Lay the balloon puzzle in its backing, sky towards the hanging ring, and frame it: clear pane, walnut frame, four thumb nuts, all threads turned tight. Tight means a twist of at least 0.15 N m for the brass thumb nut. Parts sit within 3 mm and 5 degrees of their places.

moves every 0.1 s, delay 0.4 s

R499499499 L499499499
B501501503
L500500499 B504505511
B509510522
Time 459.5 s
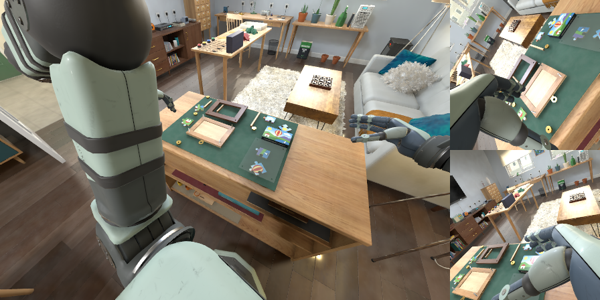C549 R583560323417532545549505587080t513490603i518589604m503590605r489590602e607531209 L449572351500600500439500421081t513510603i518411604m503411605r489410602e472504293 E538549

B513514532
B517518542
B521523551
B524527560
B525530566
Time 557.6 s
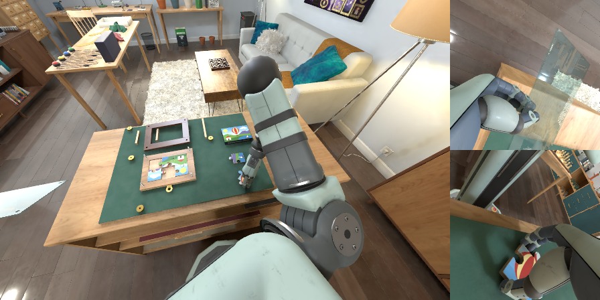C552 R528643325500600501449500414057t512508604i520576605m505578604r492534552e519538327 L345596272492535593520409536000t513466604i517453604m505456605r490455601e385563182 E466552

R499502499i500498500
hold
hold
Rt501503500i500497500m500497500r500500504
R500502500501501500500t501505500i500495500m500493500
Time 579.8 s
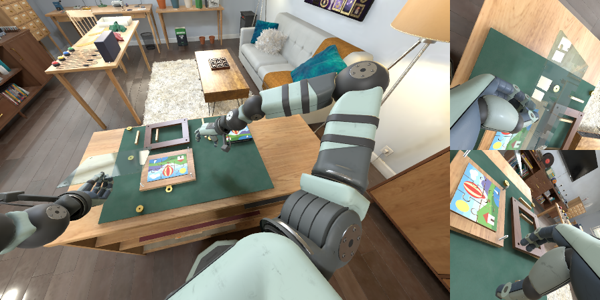C552 R484617355489598516408484535063t513501604i520577606m506577606r492534555e574540325 L410601305492514599521403516000t512465604i517452604m503456605r490454601e383553216 E466552

R544494505504513500500e518576478 L530511515503500500500e530493542
R549494506504514500500e512557474 L529513514504500500500e530499540
R551493507505514500500e511538470 L524514511503500500500e525507533
R554494507505515500500e513524467 L517515507502500501500e518511525
R552493506505515500500e513513467 L510515503
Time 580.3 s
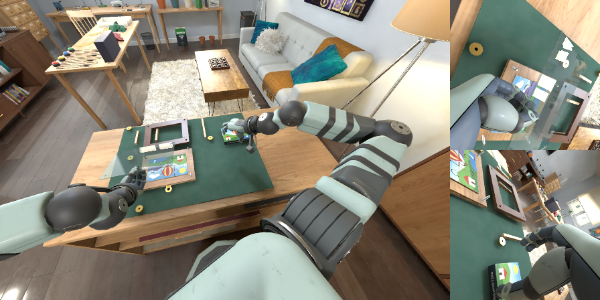C552 R510614359490596526420477555063t513501604i520577606m506577606r492534555e599572312 L429608315492508599522403510000t512465604i517452604m503456605r490454601e393550243 E466552

R551493506504515499500e513507469 L503515500
R551493507505515499500e508508471 L500510499
R550493507505515499500e507507472 L499504499
R537495505503511500500e505503481
R517497502502505500500
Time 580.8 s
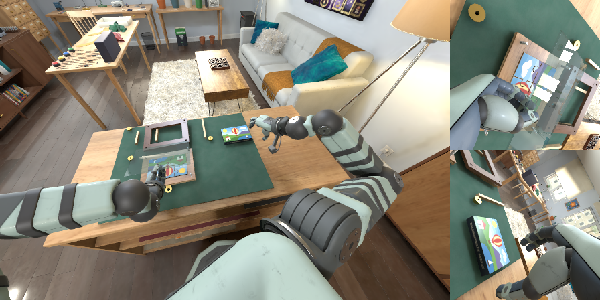C552 R538611363497594535437471572063t513501604i520577606m506577606r492534555e606593295 L440616321492504600522403506000t512465604i517452604m503456605r490454601e405553258 E466552

hold
hold
R499499498
L500499498
L500500498501500500500
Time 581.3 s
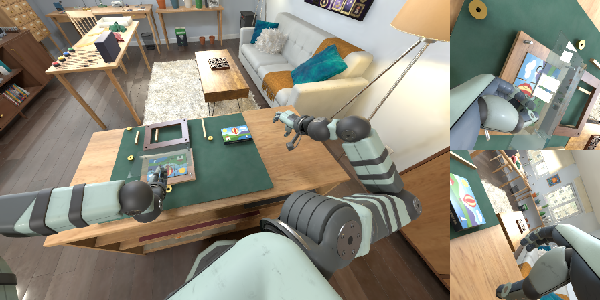C552 R559609367505591541454466582063t513501604i520577606m506577606r492534555e609596283 L440619321491504600522403506000t512465604i517452604m503456605r490454601e405555259 E466552

L500505499
L499510500502501500500
L498511500502502500500
L498510500
L499505499
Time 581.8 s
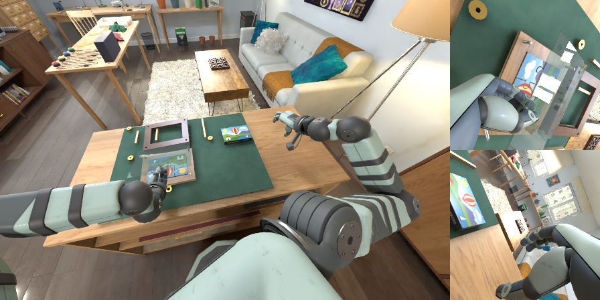C552 R559609367506591541454466582063t513501604i520577606m506577606r492534555e609597283 L440619321492504600522403506000t512465604i517452604m503456605r490454601e405555259 E466552

hold
hold
hold
hold
L500501499
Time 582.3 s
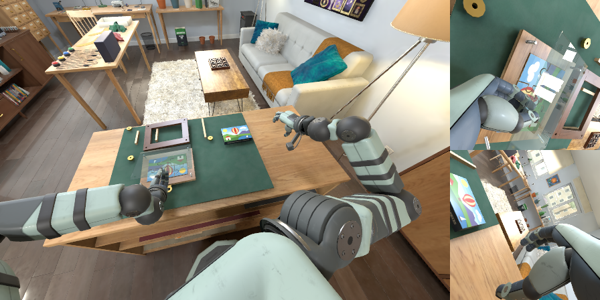C552 R559609367506591541454466582063t513501604i520577606m506577606r492534555e610597283 L440624322493502600522403504000t512465604i517452604m503456605r490454601e403560258 E466552

L500503499501501500500
L500504499
L500504499
L500504499
L500503499
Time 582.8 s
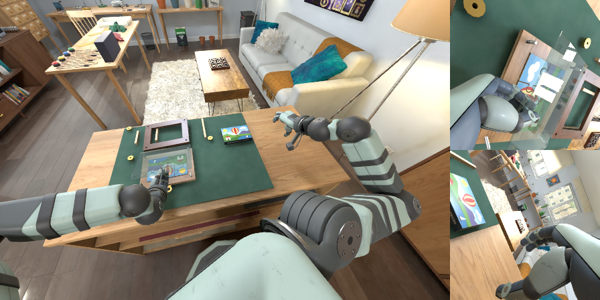C552 R559609367506591541454466582063t513501604i520577606m506577606r492534555e609597283 L440624322493502600522403504000t512465604i517452604m503456605r490454601e403560258 E466552

hold
L500500499
hold
hold
L501500498500498500500
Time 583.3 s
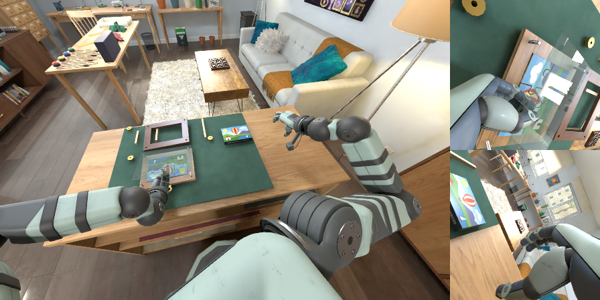C552 R559609367506591541454466582063t513501604i520577606m506577606r492534555e609597283 L440627322494502600522403503000t512465604i517452604m503456605r490454601e402562258 E466552

L502501498500497500500
hold
L500499498
hold
hold
hold
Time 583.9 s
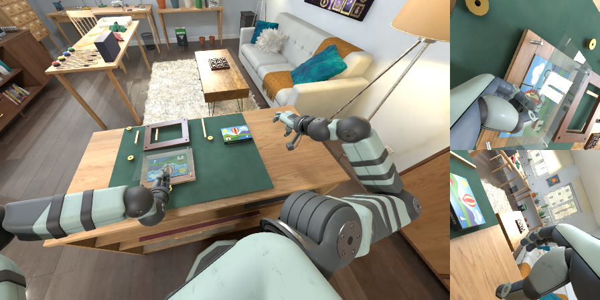C552 R559609367506591541454466582063t513501604i520577606m506577606r492534555e609597283 L440627322492502600522403504000t512465604i517452604m503456605r490454601e403563260 E466552

hold
L500499500
L499500500
hold
hold
hold
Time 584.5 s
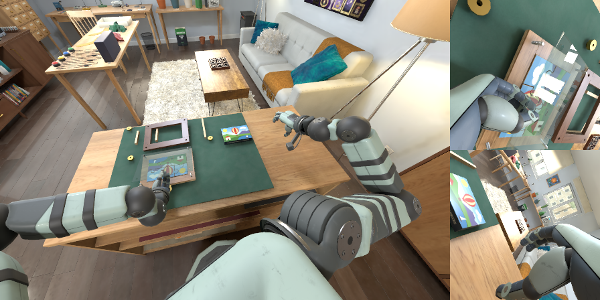C552 R559609367506591541454466582063t513501604i520577606m506577606r492534555e609597283 L440628322491502600522403504000t512465604i517452604m503456605r490454601e404563260 E466552

L500503499499500500500
L500508499498500500500
L501509499494500500500
L501508498491499501500
L500507497489499501500
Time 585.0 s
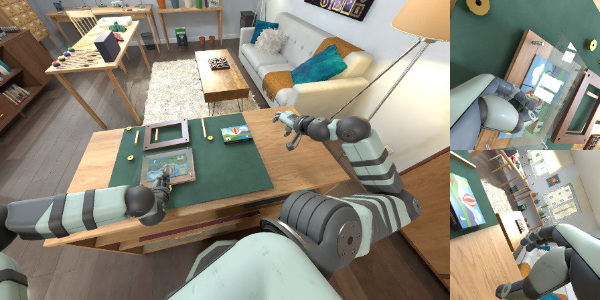C552 R559609367506591541454466582063t513501604i520577606m506577606r492534555e609597283 L440628322491502600522403504000t512465604i517452604m503456605r490454601e403563260 E466552

L501507497488499501500
L500505498487498501500
L500503498486498501500
L500502498486498501500e510490506
L500503498487498501500e513487507
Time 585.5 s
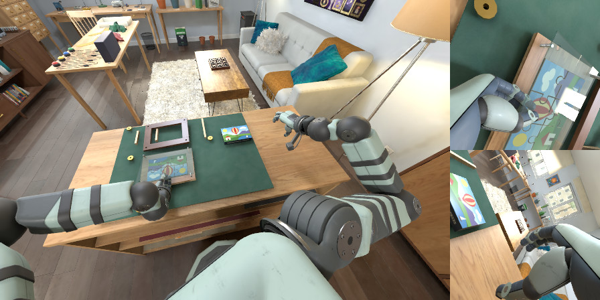C552 R559609367506591541454466582063t513501604i520577606m506577606r492534555e609597283 L440633321490517598523405519000t512464604i517452604m503456605r490454601e405563261 E466552

L500504498491499500500
hold
Lt497484493
hold
hold
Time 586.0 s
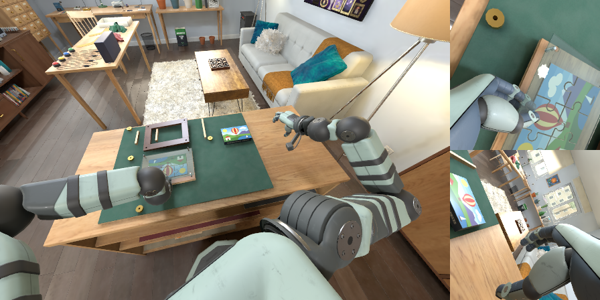C552 R559609367506591541454466582063t513501604i520577606m506577606r492534555e609597283 L440635322487539591524412541000t513466604i517452604m503458605r490454601e411558265 E466552

L500504497m501505498
L499505496499499500500
L499505496
L499505495499499500500
L499505496499499500500
L499505496
hold
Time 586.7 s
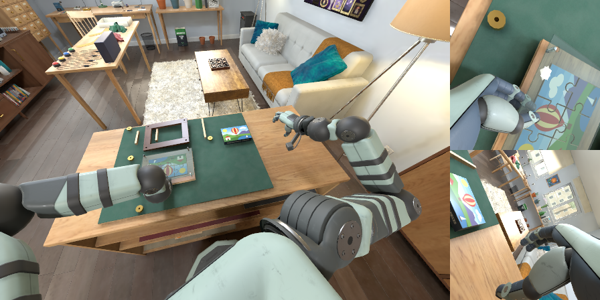C552 R559609367506591541454466582063t513501604i520577606m506577606r492534555e609597283 L440635321486540590524413543000t513467604i517453604m504458605r490454601e411557265 E466552

hold
L499500496e503496501
L500495496e505488500
L500490498e505485499
R500498498 L500488498i500505498m500507495e503486498
L500488497e502489498
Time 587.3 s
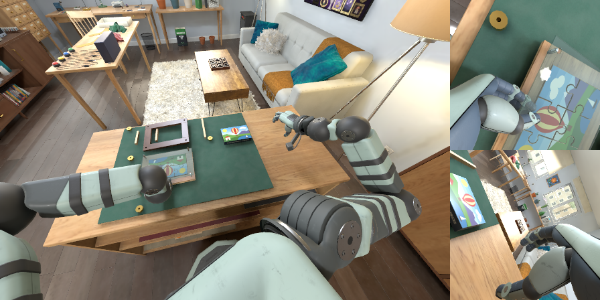C552 R559609367506591541454466582063t513501604i520577606m506577606r492534555e609597283 L440635321485540590523413543000t512468605i517454603m504459605r490454601e412557266 E466552

L500488498
L500488498497499499500
L499488499494498497500
L499488499492498496500
L499490498491499496500
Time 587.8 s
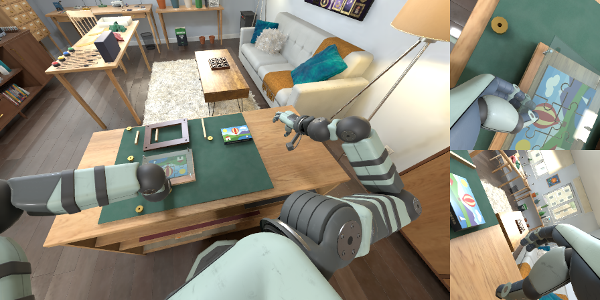C552 R559609367506591541454466582063t513501604i520577606m506577606r492534555e609597283 L440631320485541590523413544000t512465604i517451604m504456605r490454601e413551264 E466552

L499493498494499497500
Lt499486494
L500499498
hold
hold
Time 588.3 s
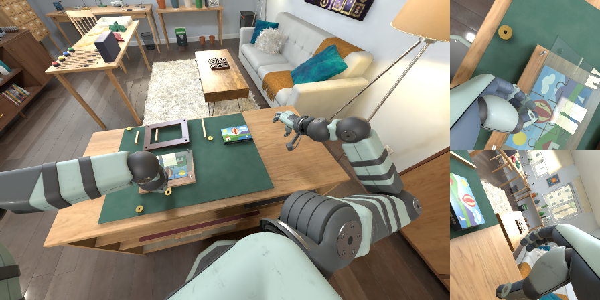C552 R559609367506591541454466582063t513501604i520577606m506577606r492534555e609597283 L440626320485552584518418554000t512465604i518452604m504456605r490454601e413546262 E466552

L500494498
L500490498e504489497
L500488497501500500500e505486496
L501490496e503488496
L501496495502499499500
L501502494504498499500
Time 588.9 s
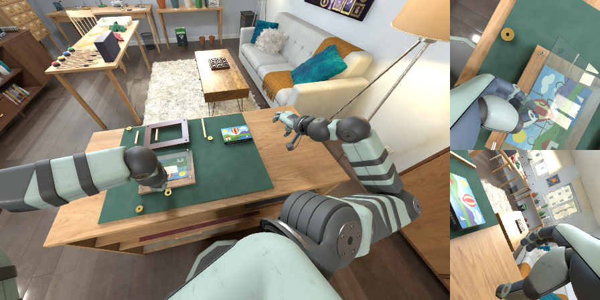C552 R559609367506591541454466582063t513501604i520577606m506577606r492534555e609597283 L440624320485554583517419556000t512465604i518452604m504456605r490454601e413545262 E466552

L501506494504498499500
L502506494504498499500t500486494
L502504495
L501501496501500499500
hold
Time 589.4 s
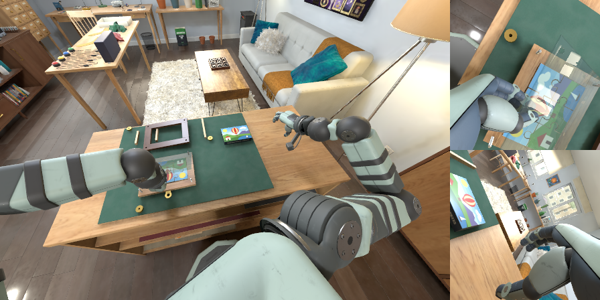C552 R559609367506591541454466582063t513501604i520577606m506577606r492534555e609597283 L440622319484551585515416553000t512465604i518452604m504456605r490454601e414541260 E466552

hold
L500495498
L500491498
L500493496501499500500
L501497494
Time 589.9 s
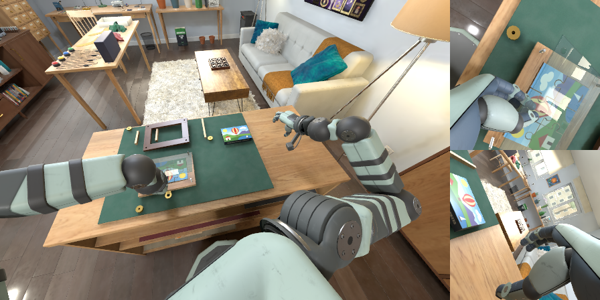C552 R559609367506591541454466582063t513501604i520577606m506577606r492534555e609597283 L441624318484549586513415551000t512465604i518452604m504456605r490454601e413543260 E466552

L501500493502498499500
L501502492503498498500
L501504491503498498500
L501504492502498499500t501486494i500504499
L501502494501499499500
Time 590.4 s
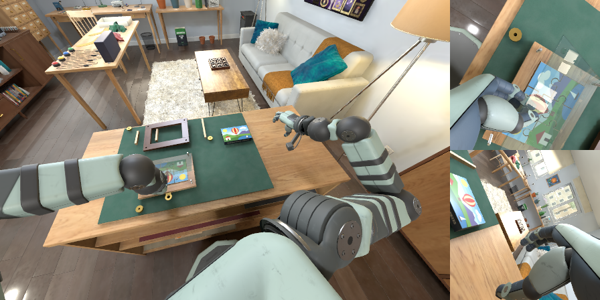C552 R559609367506591541454466582063t513501604i520577606m506577606r492534555e609597283 L441622317483548586512414550000t512465604i518452604m504456605r490454601e413541260 E466552

hold
hold
hold
L501498496500499499500e497507501
L502497494499498499500e492515502
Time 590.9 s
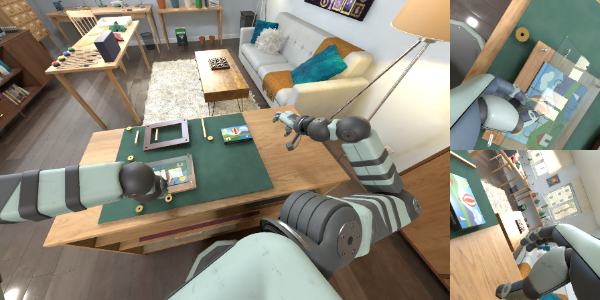C552 R559609367506591541454466582063t513501604i520577606m506577606r492534555e609597283 L441624314482545587508412547000t513465604i518452604m504456605r490454601e412542259 E466552

L502498492499498498500e487527502
L501500491499497498500e487534503
Le492524502
L499499497
hold
hold
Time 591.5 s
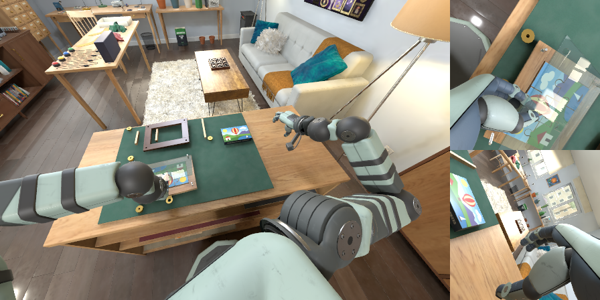C552 R559609367506591541454466582063t513501604i520577606m506577606r492534555e609597283 L442624312481547586505413549000t513465604i518452604m505456605r490454601e408549260 E466552

hold
Lt501485493m499509496
hold
hold
Lt502486494m501507497
hold
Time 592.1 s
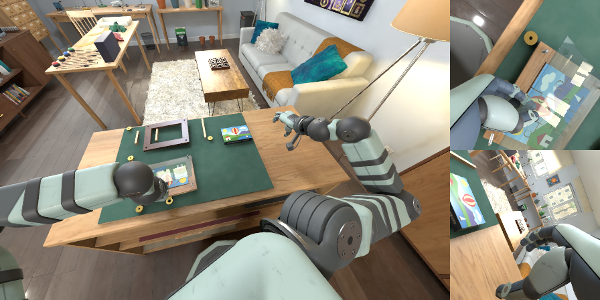C552 R559609367506591541454466582063t513501604i520577606m506577606r492534555e609597283 L442624311480547586504413549000t513465604i518452604m505456605r490454601e406554260 E466552

L500499498500500499500
L500499496499500498500
L501498495498499498500
hold
L500498497500500499500
hold
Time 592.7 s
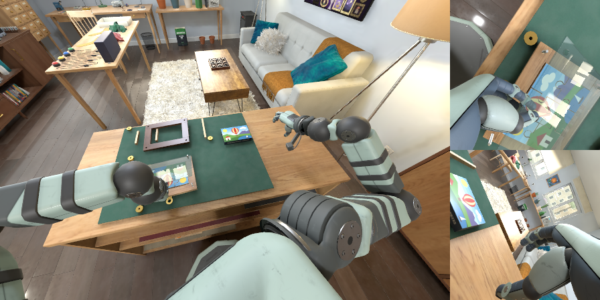C552 R559609367506591541454466582063t513501604i520577606m506577606r492534555e609597283 L442624311480548586504413549000t512465604i518452604m502456605r490454601e406554260 E466552

hold
hold
hold
Lt501486494i499505498m502508496
hold
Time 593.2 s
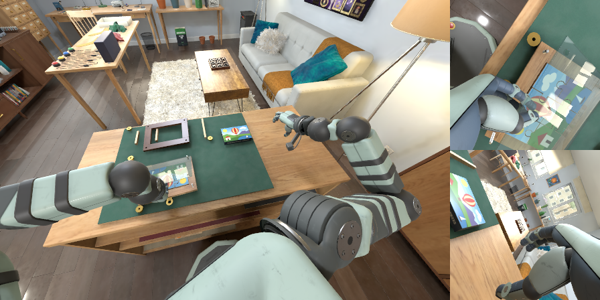C552 R559609367506591541454466582063t513501604i520577606m506577606r492534555e609597283 L442623310481550585502414551000t512465604i518452604m502456606r490454601e405554259 E466552

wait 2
L500499497499499499500
L500499495
L500499496499499499500m501509495
hold
L500499498
hold
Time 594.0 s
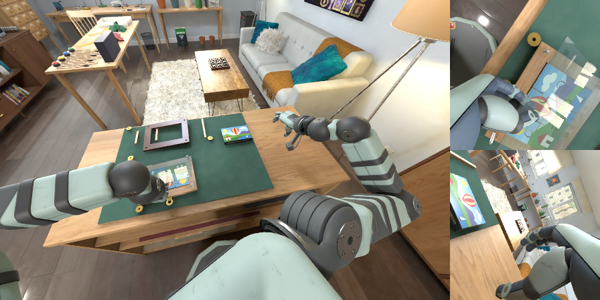C552 R559609367506591541454466582063t513501604i520577606m506577606r492534555e609597283 L442624310480550584501414552000t512465604i517452604m503456606r490454601e405554259 E466552

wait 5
L500499497499499499500
L500499495498499498500
hold
hold
hold
hold
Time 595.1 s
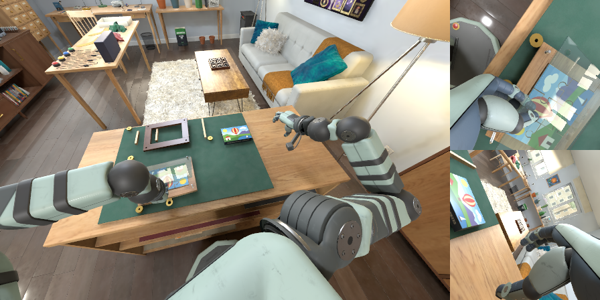C552 R559609367506591541454466582063t513501604i520577606m506577606r492534555e609597283 L442624309480552583499415553000t512465604i517452604m504456605r490454601e405554259 E466552

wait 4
L500499496499499499500
L501499495498499498500
Lm500510495
hold
hold
L500499498
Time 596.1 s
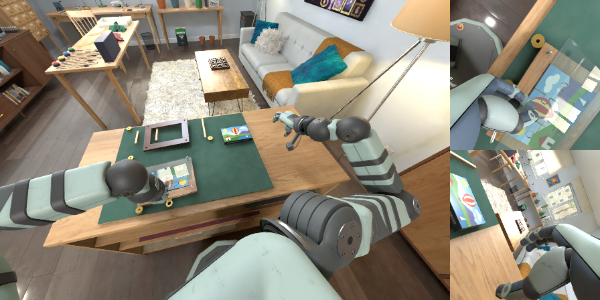C552 R559609367506591541454466582063t513501604i520577606m506577606r492534555e609597283 L442624309480554582497416555000t512465604i517452604m504456605r490454601e405554258 E466552

Lm502509496
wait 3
L500499494497498498500
L501498492494497496500
L501498493
hold
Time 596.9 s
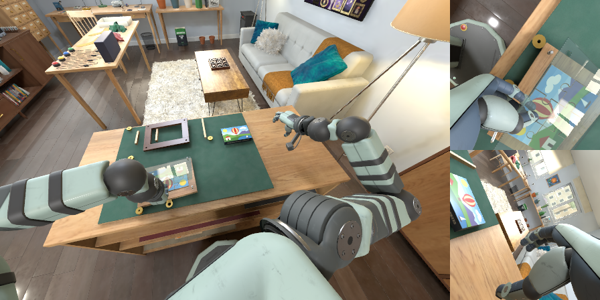C552 R559609367506591541454466582063t513501604i520577606m506577606r492534555e609597283 L442624308481555581496417556000t512465604i517452604m502456606r490454601e404554258 E466552

hold
hold
Lm503510495
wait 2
Lm500512493
hold
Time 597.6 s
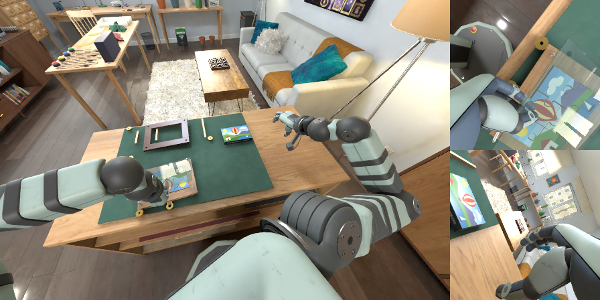C552 R559609367506591541454466582063t513501604i520577606m506577606r492534555e609597283 L443624306481560577492420560000t512465604i517452604m501456606r490454601e404554258 E466552

L498500501
L497501506500501500500i500504499m503509495e502495500
L496502510500502500500e504491500
L494503513500503501500e505490501
L494503514500503501500e506490502
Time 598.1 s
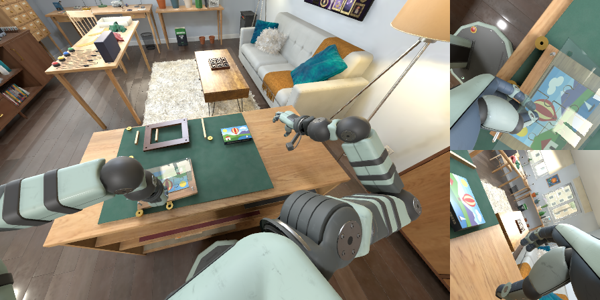C552 R559609367506591541454466582063t513501604i520577606m506577606r492534555e609597283 L442624306481560577492420560000t512465604i517453604m501456605r490454601e404554258 E466552

L494503514500503501500e507489502
L494502514e507492502
L494502513500502501500t502487495m502511494e505498503
L496504511500503501500e504502504
L497508508500502501500
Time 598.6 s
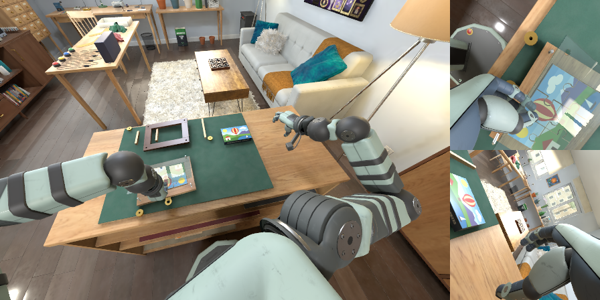C552 R559609367506591541454466582063t513501604i520577606m506577606r492534555e609597283 L440625312483561578496421561000t511465604i517453604m502456606r490454601e406550258 E466552

L498509504500501502500
L500510499499501503500
L501508497
L501504498
hold
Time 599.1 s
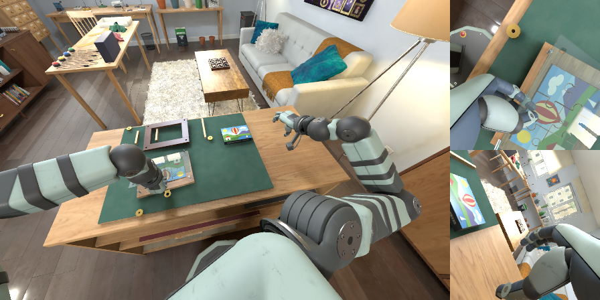C552 R559609367506591541454466582063t513501604i520577606m506577606r492534555e609596283 L438628318485561578500421561000t511465604i517452604m501456605r490454601e408548260 E466552

hold
L501501497
L501504496
L501505495
L501504495
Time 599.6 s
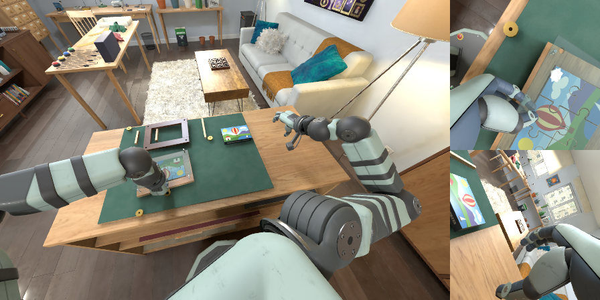C552 R559609367506591541454466582063t513501604i520577606m506577606r492534555e609596283 L439631318484561578502422562000t512465604i517452604m501456606r490454601e410550261 E466552

L501504495
L501504495
L501504495
L501503496
Lt501487495i500506498m503512493
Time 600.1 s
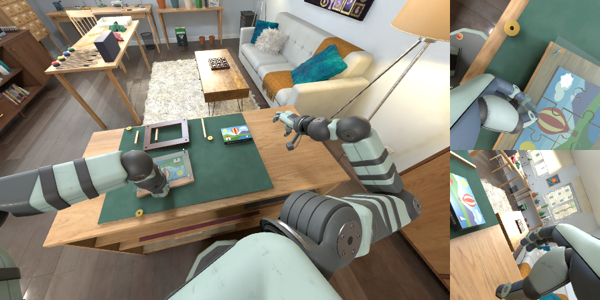C552 R559609367506591541454466582063t513501604i520577606m506577606r492534555e609596283 L439633317484561578502422562000t512465604i517452604m501456606r490454601e410551261 E466552

hold
hold
L500502498
L499505498t500490496i500504498m498510494
Lt500497499i500501500m499503499
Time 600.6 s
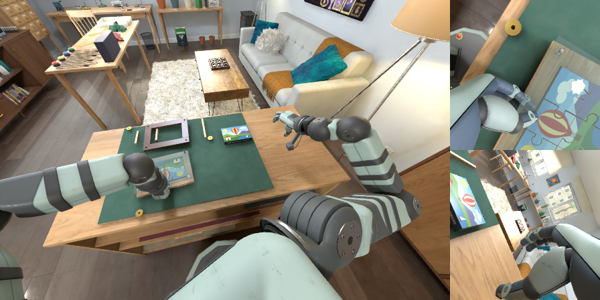C552 R559609367506591541454466582063t513501604i520577606m506577606r492534555e609597283 L439635316484561578502421562000t512465604i517452605m504456606r490454601e409552262 E466552

Lt499500500i499500500m501500500r500499500
L500500499t500501500i500499500m502499500
Lr500499500
Lt500501500i500499500m500499499r500499500
Lt500503500i500497500m500497499r500497500
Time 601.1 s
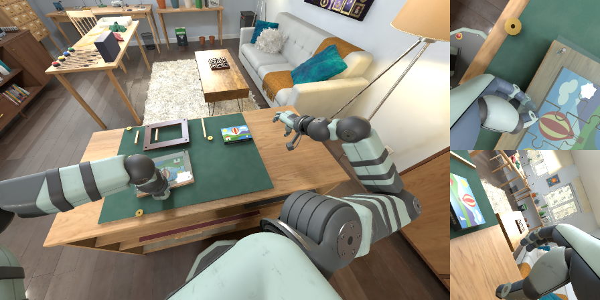C552 R559609367506591541454466582063t513501604i520577606m506577606r492534555e609596283 L439636316484561578502421562000t513466604i518451605m504455606r490453601e409553262 E466552

Lt500508500i500494500m500492499r500494500
Lt500509500i500494500m499491499r500494501
Lt500506500i500497500m499491499
Lm497491500r499499501
Li500502500m497491501
Li500503500m497491502
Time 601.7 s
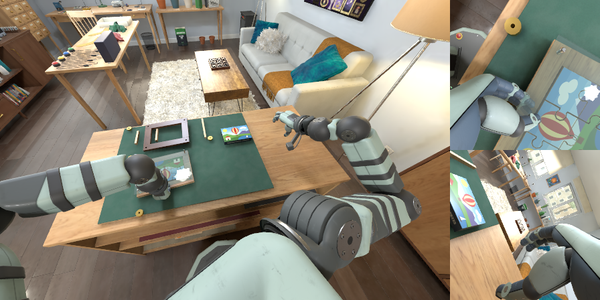C552 R559609367506591541454466582063t513501604i520577606m506577606r492534555e609596283 L439636316484561578502422562010t513471604i518446605m506451605r490449601e409553262 E466552

Lm497491503
Lm498491503
L501502497m498491504
L502502496m498490504
L502501495
